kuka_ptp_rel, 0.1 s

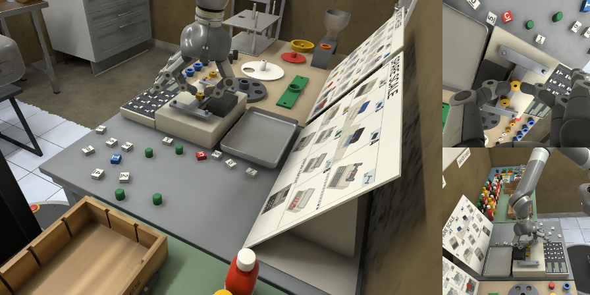R joints -12 46 43 91 -52 72 -163, 488 387 100, -8 -4 -100, -89 -45 9, 16, tips 0 -22 158, 30 111 168, 0 17 160, -30 110 168. Torso joints 768. Camera 847 -178 470, -35 69 -63, 86 50 7

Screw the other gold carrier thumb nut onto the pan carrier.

GRIP(0.9)
SET_middle({middle_x 0.0, middle_y -1.0, middle_z -0.6})
